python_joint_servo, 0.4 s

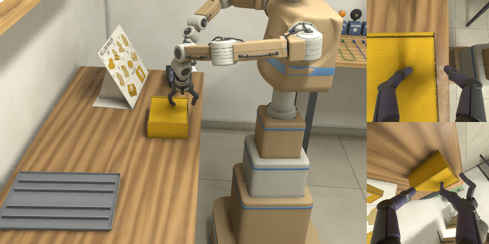R joints 84 51 -114 98 -17 10 6, 460 -173 135, 29 69 -66, -71 62 34, 50, tips 0 -34 146, 0 33 146. L joints 84 0 -107 58 -52 19 151, 437 -14 93, -8 -42 -90, -100 5 6, 67, tips 0 42 146, 0 -41 147. Torso joints 557. Base. Camera 548 1854 1048, -5 -87 -49, -100 4 3
right.servo_j([1.470, 0.888, -1.981, 1.709, -0.292, 0.179, 0.113])
right.gripper.move(0.050)
right.move_thumb(0.000, -0.034, 0.146)
right.move_index(0.000, 0.033, 0.146)
left.servo_j([1.471, -0.004, -1.860, 1.005, -0.916, 0.339, 2.637])
left.gripper.move(0.067)
left.move_thumb(0.000, 0.042, 0.146)
left.move_index(0.000, -0.041, 0.147)
torso.move(0.557)
base.move(0.000, 0.000, 0.000)

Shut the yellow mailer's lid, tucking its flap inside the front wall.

right.servo_j([1.429, 1.020, -1.918, 1.906, -0.273, -0.066, 0.363])
left.servo_j([1.468, -0.011, -1.866, 0.985, -0.918, 0.355, 2.631])
left.gripper.move(0.074)
left.move_thumb(0.000, 0.044, 0.146)
left.move_index(0.000, -0.046, 0.147)
